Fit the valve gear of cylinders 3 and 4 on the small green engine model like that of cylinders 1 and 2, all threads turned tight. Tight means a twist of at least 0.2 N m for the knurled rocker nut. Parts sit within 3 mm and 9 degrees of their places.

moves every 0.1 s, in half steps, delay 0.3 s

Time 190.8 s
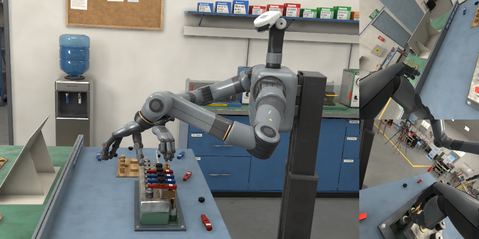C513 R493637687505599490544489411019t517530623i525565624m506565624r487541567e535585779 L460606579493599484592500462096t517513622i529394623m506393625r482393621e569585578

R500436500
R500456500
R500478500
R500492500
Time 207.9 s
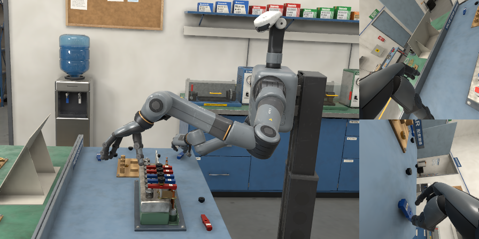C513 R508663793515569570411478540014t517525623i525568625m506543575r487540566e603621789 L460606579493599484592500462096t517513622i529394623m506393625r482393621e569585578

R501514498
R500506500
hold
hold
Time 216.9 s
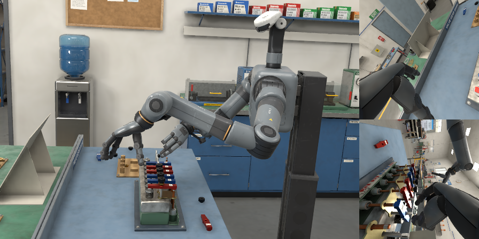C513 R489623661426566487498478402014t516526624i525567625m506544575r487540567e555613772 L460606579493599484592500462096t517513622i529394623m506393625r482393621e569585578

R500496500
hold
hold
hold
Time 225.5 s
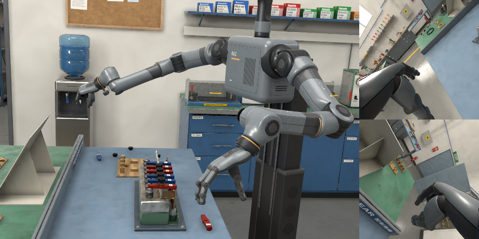C513 R385605774483589542401485493014t516526624i525567625m506544575r487540567e501546784 L532606512503599483598500520096t517513622i529394623m506393625r482393621e624565578

hold
R501502498t500499500i500501500
R504506497499500497500t500498500
R513532496
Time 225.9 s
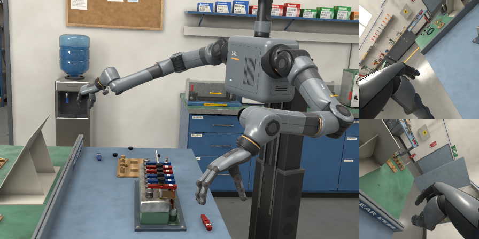C513 R386606775485590540401485497014t516526624i525567625m506544575r487540567e501546784 L532606512503599483598500520096t517513622i529394623m506393625r482393621e624565578

R521558495500500500500
R529584496
R531596496
R535604493
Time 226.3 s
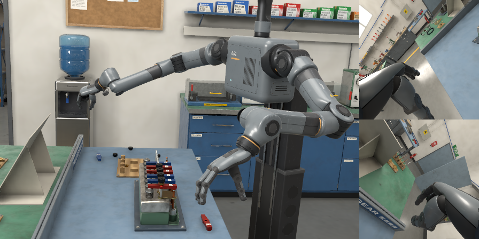C513 R387608774486591540401486498015t516524624i525568625m506544575r487540567e502547784 L532606512503599483598500520096t517513622i529394623m506393625r482393621e624565578

R537604494
R536604496e514548480
R534598495
R531588496
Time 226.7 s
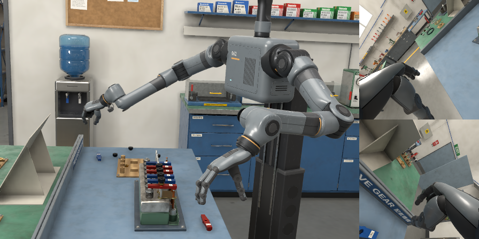C513 R394628773486591540401485498016t516524624i525568625m506544575r487540567e505557782 L532606512503599483598500520096t517513622i529394623m506393625r482393621e624565578

R527578496
R517562497
R508550497
R503532499
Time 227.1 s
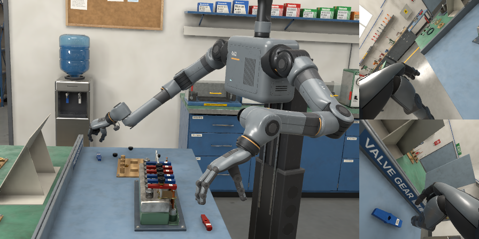C513 R401650772486591540401485498016t516524624i525568625m506544575r487540567e508567777 L532606512503599483598500520096t517513622i529394623m506393625r482393621e624565578

R500518500
R500508500
hold
R500500500
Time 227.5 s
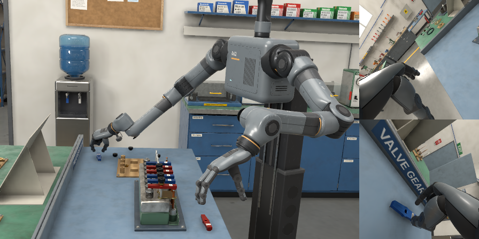C513 R403661771485591540401485498016t516524624i525568625m506544575r487540567e509574771 L532606512503599483598500520096t517513622i529394623m506393625r482393621e624565578

hold
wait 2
R502506501
R504512502
R503520499
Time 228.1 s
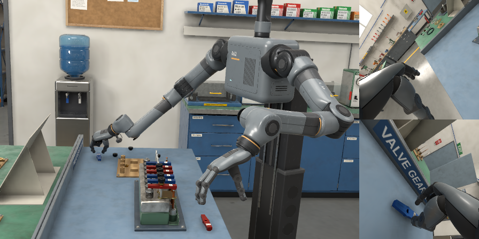C513 R403662771485591540401485498016t516524624i525568625m506544575r487540567e509574770 L532606512503599483598500520096t517513622i529394623m506393625r482393621e624565578

R503524499
R502520501
R500512500
R500504500
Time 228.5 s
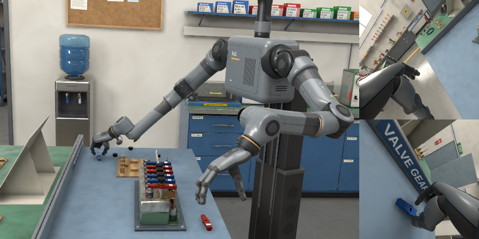C513 R404665771485591540401485498016t516524624i525568625m506544575r487540567e509576768 L532606512503599483598500520096t517513622i529394623m506393625r482393621e624565578

hold
hold
hold
Rt500506500i499493500
hold
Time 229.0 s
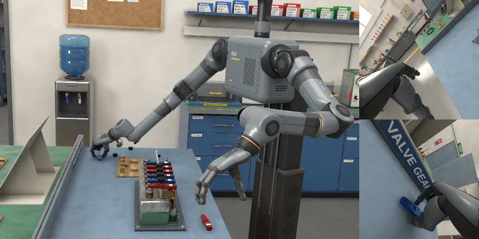C513 R404668771485590540401485498016t516524624i525568625m506544575r487540567e508577765 L532606512503599483598500520096t517513622i529394623m506393625r482393621e624565578

Rt500506500i499493500
Rt500505500i499492499
Rt501502499i500495498
Rt501506498i499492497m500500498r500500499
Rt502511497i499490496m500500497r500500497
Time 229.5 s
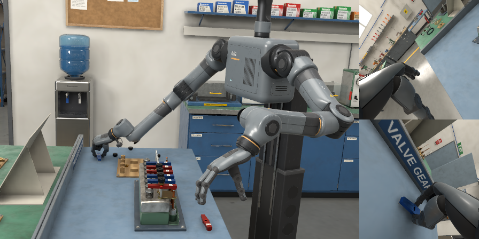C513 R404668771485590540401485498008t516528624i525563626m506544575r487540567e508577765 L532606512503599483598500520096t517513622i529394623m506393625r482393621e624565578

hold
R500494500m500500497r500500497
R500484500m500500497r500500497
R499470502500502500500m500500497r500500497
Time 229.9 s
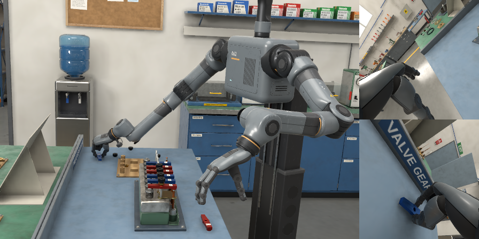C513 R404668771485590540401485498007t516529624i525560625m506544573r487540565e508577765 L532606512503599483598500520096t517513622i529394623m506393625r482393621e624565578

R499456502
R506440496m500500497r500500497e508464555
R519426489e515452568
R543438477
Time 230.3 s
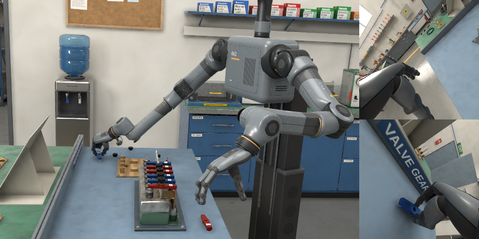C513 R404664772485590540401485498006t516529624i525560625m506544569r487540562e509576768 L532606512503599483598500520096t517513622i529394623m506393625r482393621e624565578

R571472462501504498500m500500497r500501498
R587498452
R591508447500504500500
R591514447500506500500m500501499r500501499e536508518
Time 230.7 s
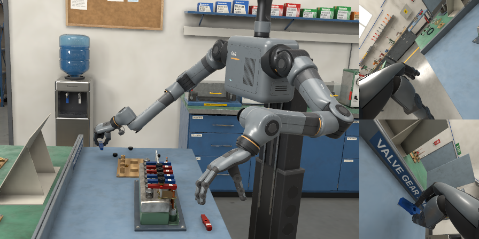C513 R408651769485591540401485498006t516529624i525560625m506544567r487540559e513567781 L532606512503599483598500520096t517513622i529394623m506393625r482393621e624565578

R593516448500506500500e532510512
R593514448500504500500
R591512447500504500500
R593512448500504500500
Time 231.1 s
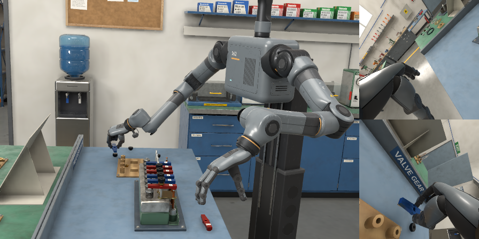C513 R428651758487590541401485502007t516529624i525560625m506544564r487542557e521568787 L532606512503599483598500520096t517513622i529394623m506393625r482393621e624565578

R593512448501504498500
R591514447501504498500e529522492
R590514449500504500500e528524489
R590512449500504500500e532528485
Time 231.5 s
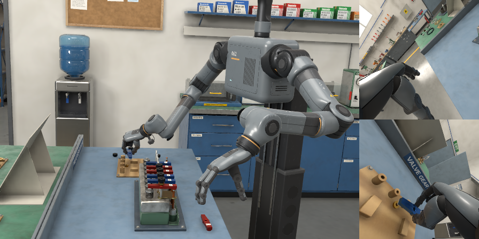C513 R448654746488590541401485505007t516529624i525560625m506545564r487542557e530572788 L532606512503599483598500520096t517513622i529394623m506393625r482393621e624565578

R593512448500506500500e537530480
R589512451e534528477
R583512454501504498500e531528478
R569516461
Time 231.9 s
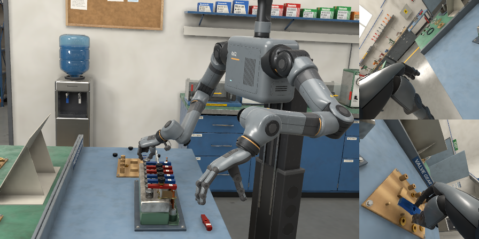C513 R468657735489590542401485508007t516529624i525560625m506545564r487542557e537577785 L532606512503599483598500520096t517513622i529394623m506393625r482393621e624565578

R550522471498502499500
R530528484498502499500
R513532493
R503530499
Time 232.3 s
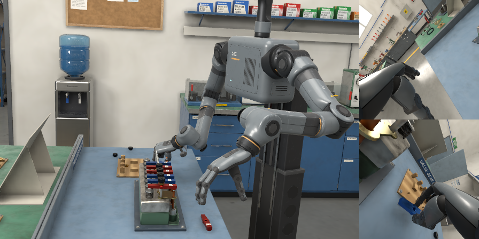C513 R486659725491590542402485511007t516529624i525560625m506545564r487542557e543584780 L532606512503599483598500520096t517513622i529394623m506393625r482393621e624565578

R499522502
R499512502
R500504500
hold
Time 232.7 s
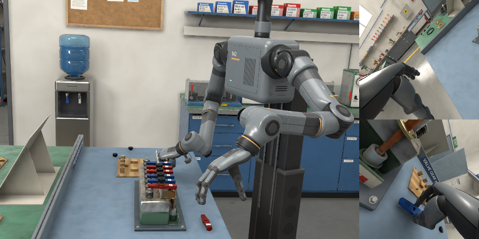C513 R490666723491590542402485512007t516529624i525560625m506545564r487542557e545586777 L532606512503599483598500520096t517513622i529394623m506393625r482393621e624565578

hold
Rt503508498i500493498
Rt501503499i500498499
Rt500499500i500501500
Rt500498500i500501500
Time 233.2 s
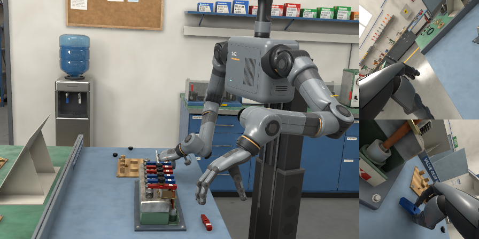C513 R490667723491591542402485512007t515529624i525560625m506545564r487542557e545587776 L532606512503599483598500520096t517513622i529394623m506393625r482393621e624565578

Rt500498500i500501500
Rt500497500i500502500
Rt500495500i500507500m500500502r500499502
Rt501496500m500499505r500499505
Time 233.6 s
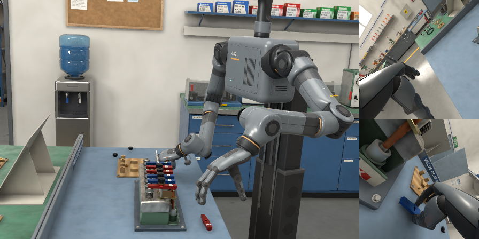C513 R490667723491591542402485512009t515528623i525562625m506545564r487542557e545587776 L532606512503599483598500520096t517513622i529394623m506393625r482393621e624565578

Rt501499500m500500506r500498506
Ri500501500m500500506r500499506
Rm500500506r500499505
R500492500
